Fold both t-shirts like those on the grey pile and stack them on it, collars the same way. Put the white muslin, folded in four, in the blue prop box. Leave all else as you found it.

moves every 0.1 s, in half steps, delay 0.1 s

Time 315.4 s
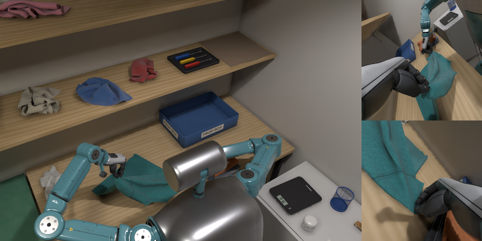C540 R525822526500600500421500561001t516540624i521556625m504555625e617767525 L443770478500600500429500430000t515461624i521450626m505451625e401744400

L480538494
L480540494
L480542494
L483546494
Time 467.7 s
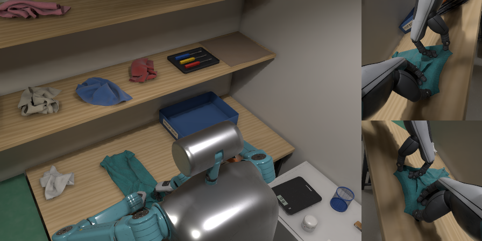C540 R491821485499600500408499540022t515528624i521564625m504565625e572762519 L467822471500600501496501400021t515472625i521436625m504436625e414761396

R502508501m500501501 L499510497m500498501
R502508501 L499508497
Ri501502500 L499506497i500497501m500497501
R503506499m500502501
Ri500503501
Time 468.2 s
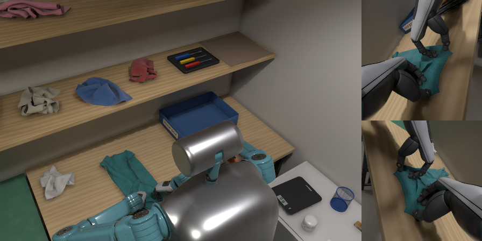C540 R491821485499600500408499540022t515528624i521565625m504565625e572762519 L467822471500600501496501400022t515472624i521435625m504435625e414761395

L499504497
Ri500502501 Lm500497502
Li501498500
Rm500502502
L500506500
hold
Rt500505500i500496500m500495500 Lt500495500i500504500m500504500
R502506501i500495500m500494500 Lm500505500
Rt500505500i500495500m500494500 Lt500495500i499505500
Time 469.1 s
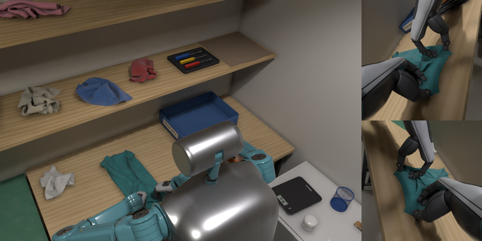C540 R491821485499600501408499540020t515529624i521564625m504564626e572762519 L467821471500600501497501400021t515471625i522435625m504435625e414761395

Rt500505500i500495500m500495500 Lt500495500i499505500m500504500
Rt500505500i500495500m500495500 Lt500495500i500505500m500504500
R503508499t500505500i500494500m500494500 Lt500495500i500505500m500504501
Rt500505500i500494500m500494500 Lt500494500i500506500m500504501
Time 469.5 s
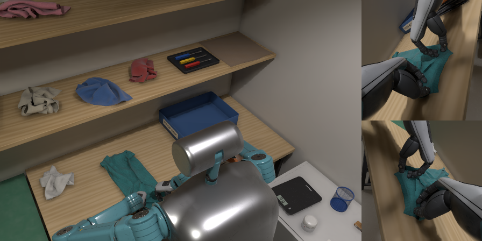C540 R491821485499600500408499539008t515535625i521558626m504557626e572762519 L467821471500600501496501400009t515465625i521440626m504441625e414761395

Rt500505500i500494500m500494500 L499508497t500494499i500506499m500505500
Rt500505500i500493499m500494500 Lt500494500i500507500m500505500
Rt500506499i500493498m500494499 L498508496t499494500i500506500m500501500
Rt500507499i500494498m500499499 Lt499494499i500507498m500499500
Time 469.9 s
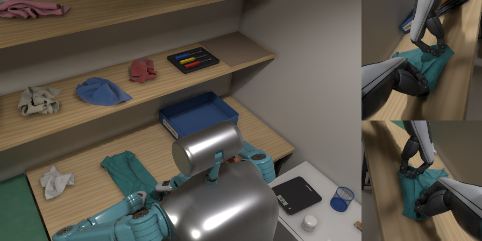C540 R490821485499600500408499539000t515539625i521553626m504552626e572762519 L467821471500600501496501400000t516460625i521446626m504445625e414761396

Rt500507499 Li500505499m500501500
R504506500t501509496i499496498m501496498 L497506498t501485494i498512496m500506498
R503506499t502521490i498487494m501491496 Lt503473487i497518492m501510496
R503508499t504532483i497479490m501486494 Lt505467481i497524487m501512494
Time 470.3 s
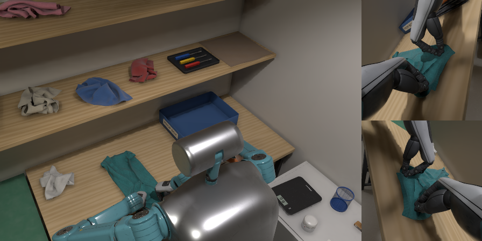C540 R491821485499600500408499539000t515541625i522550625m504551626e572762519 L467821471500600500496500400000t514456625i521450626m504446625e414761396

Rt504534481i496479489m501486493 L498506499
Lt506470483i496523488
hold
Rt505534482 L499506497t506472484
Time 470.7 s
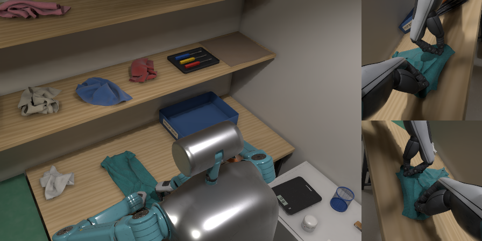C540 R491821485499600500408499539000t514543624i522547625m504550625e572762519 L467822471500600500497500400000t513451623i522452625m505449624e414761396

hold
R504508500i497479489m501486493
hold
L498508499
hold
R502510501 Lt506471484
L498506496
R504508500
hold
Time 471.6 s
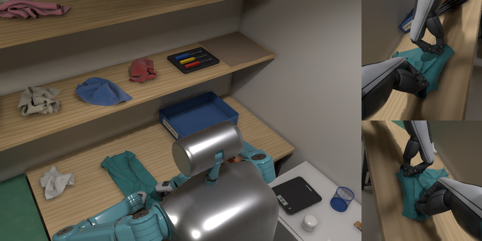C540 R491821485499600500408499539000t514542624i521547625m504550625e572762519 L467822471500600501496501400000t513452623i522453625m505449624e414761395

hold
hold
L498508499
hold
hold
L498506499
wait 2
R503496502498502496500 L497492498497500501500
R503480502 L497476498
R502466504497500498500 L497462501497500498500
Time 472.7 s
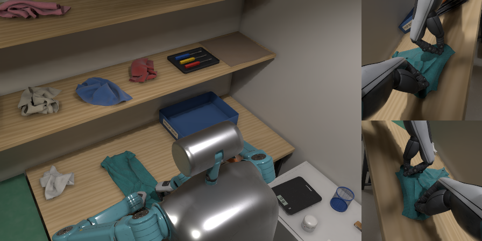C540 R491821485500600500408500540000t514542624i521547625m504550625e572762519 L467821471500600500496500400000t513451623i522453625m505449624e414761396

R501458506495500497500 L498456499495500497500
R498454506495500497500 L497452501
R498450503495500497500 L498448503497500498500
R497446505495500497500e493464515 L496446502495500497500
